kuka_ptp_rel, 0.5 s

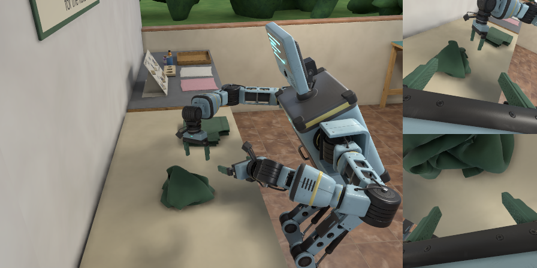R joints 120 19 -89 74 97 -89 5, 579 -80 916, -8 10 -99, 76 -64 -12, 110. L joints 113 92 -74 120 145 -45 -54, 451 290 1090, 40 -85 -35, -90 -43 1, 110. Torso joints 379. Base. Camera 599 1358 1764, -3 -89 -46, -100 5 -3

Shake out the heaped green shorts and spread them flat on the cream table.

R: PTP_REL {A1 1.59, A2 -5.53, A3 -4.96, A4 -3.42, A5 -2.91, A6 1.68, A7 -5.23}
